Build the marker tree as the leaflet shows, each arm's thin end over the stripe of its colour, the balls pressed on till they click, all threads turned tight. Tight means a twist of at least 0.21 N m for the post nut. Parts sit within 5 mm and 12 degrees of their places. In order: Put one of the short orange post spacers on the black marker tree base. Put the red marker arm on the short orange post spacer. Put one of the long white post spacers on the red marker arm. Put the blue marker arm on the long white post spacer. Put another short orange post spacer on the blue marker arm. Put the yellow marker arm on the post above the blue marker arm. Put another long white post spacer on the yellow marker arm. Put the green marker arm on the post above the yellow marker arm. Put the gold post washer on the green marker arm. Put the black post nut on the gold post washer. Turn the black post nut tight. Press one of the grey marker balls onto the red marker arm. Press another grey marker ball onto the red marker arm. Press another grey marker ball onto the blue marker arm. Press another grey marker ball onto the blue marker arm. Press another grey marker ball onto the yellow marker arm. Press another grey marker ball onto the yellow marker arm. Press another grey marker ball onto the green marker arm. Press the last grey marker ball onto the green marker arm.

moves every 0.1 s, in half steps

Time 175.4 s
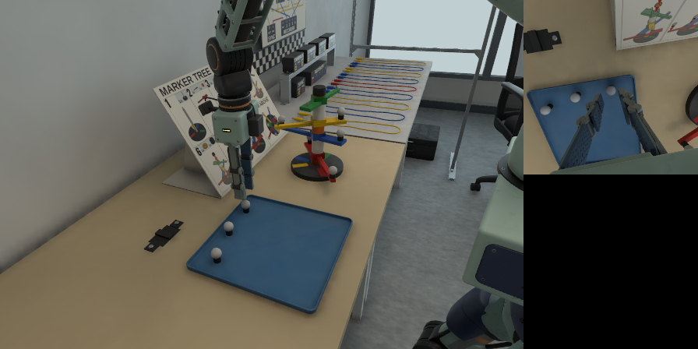C531 R484604410501600499535500594031e520472360

hold
hold
hold
R500500500
R500502500
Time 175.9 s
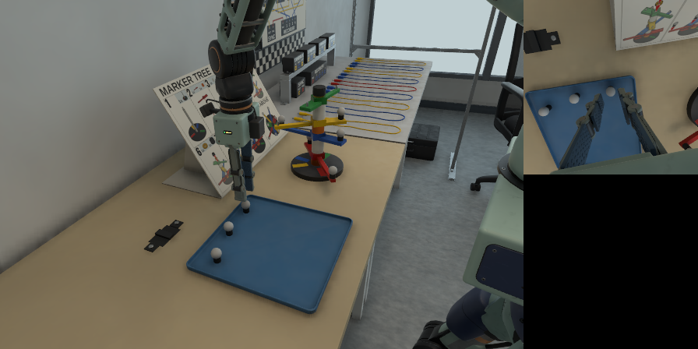C531 R484604410500600499535501594031e520472360

R500508500
R500518500500498500500
R498530500
R498536500
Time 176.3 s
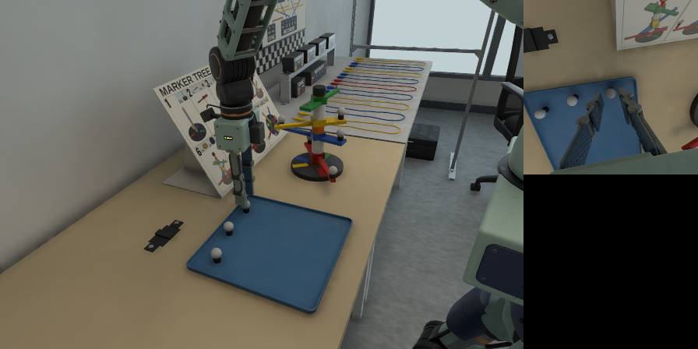C531 R484608410500600499534501594031e519475362

R500528500
R500516502500500500480
R500508500
R500506500
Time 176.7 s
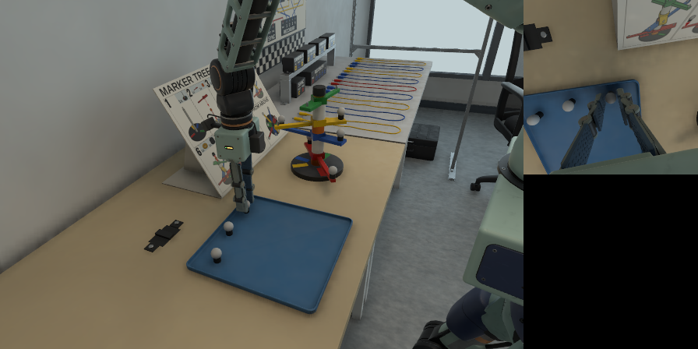C531 R484613410500600499534501594020e518477363

hold
hold
R500492500
R502478500
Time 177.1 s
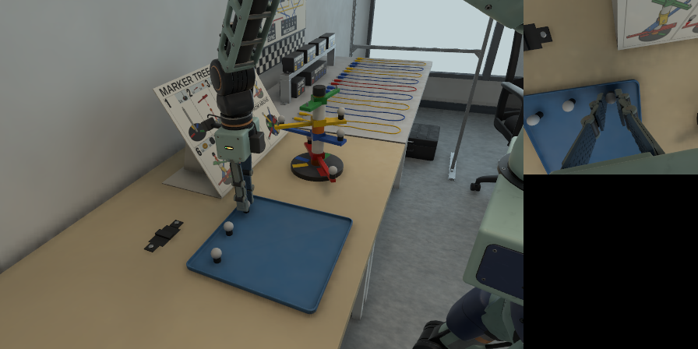C531 R484612410500600499534501594019e518477363

R507456509e514476488
R512438522e520468491
R521424544500500500500e530464505
R529420564e533466520
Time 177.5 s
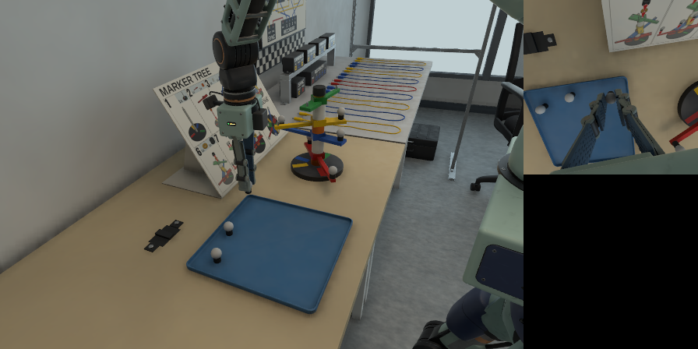C531 R486599416500600500534500594019e523470362

R535422577e532472528
R538422584
R540426584
R540430584
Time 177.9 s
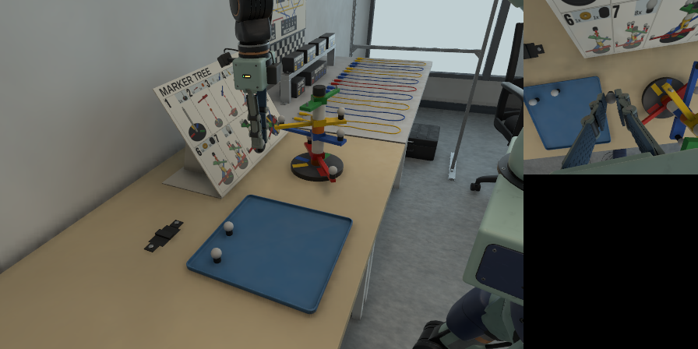C531 R494582434500600499534501594019e530465369

R539438580
R533446577
R529462564
R524480551
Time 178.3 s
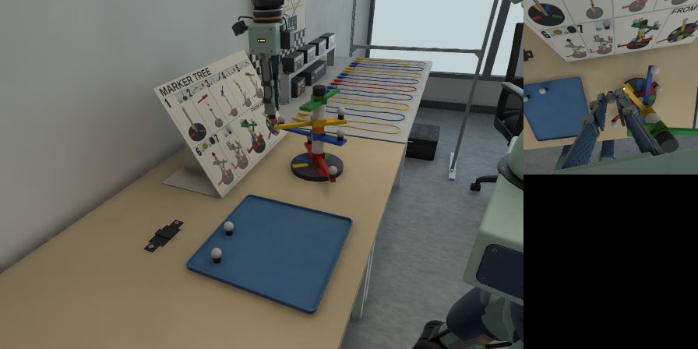C531 R502570450500600499534501594019e535464377

R516504535e496518522
R510522522
R504528511
R502520502
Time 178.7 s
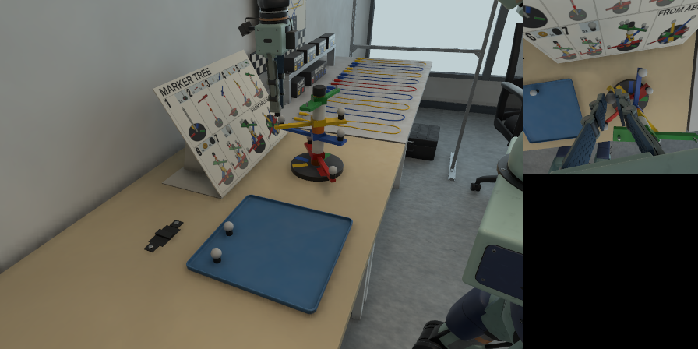C531 R504573455500600499534501594019e534468381

R500512500
hold
R498500500
hold
hold
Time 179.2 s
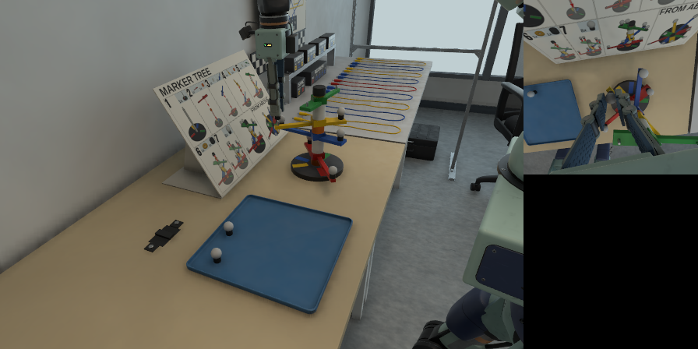C531 R504575456500600500534500594019e534468382

hold
R500502498
R502508498498502500500
R500510498
R500512500
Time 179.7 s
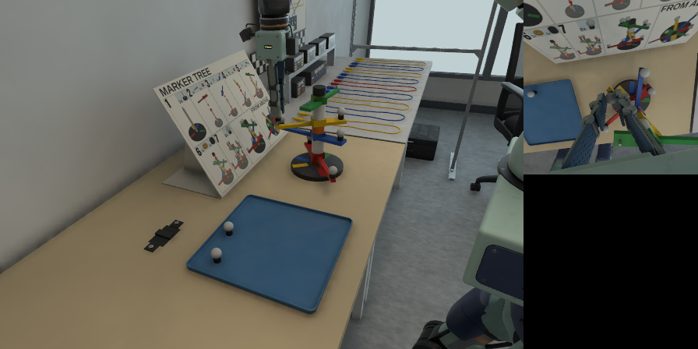C531 R504576455500600499534501594019e533469382

R500512500
R502512500
R500512500
R500510500
